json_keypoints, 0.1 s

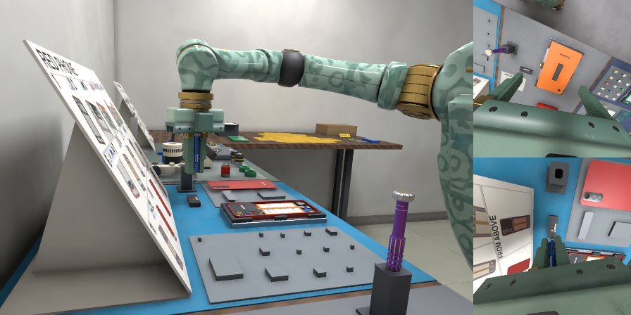R 609 -381 76, 0 0 -100, -98 -20 0, 13. L 535 224 234, 0 0 -100, 0 100 0, 110. Base. Camera 807 268 221, -40 -90 -18, -91 40 5
{"right": {"points": [609.3, -381.1, 196.4, 625.4, -377.2, 76.4, 592.8, -383.9, 76.4]}, "left": {"points": [535.3, 224.3, 354.2, 535.1, 289.3, 234.3, 535.2, 159.3, 234.2]}, "base": [0.0, 0.0, 0.000]}

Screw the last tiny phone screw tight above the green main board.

{"right": {"points": [609.9, -381.2, 189.6, 619.5, -378.6, 69.6, 599.9, -382.6, 69.6]}, "left": {"points": [535.3, 224.3, 354.0, 535.1, 289.3, 234.0, 535.2, 159.3, 234.0]}}
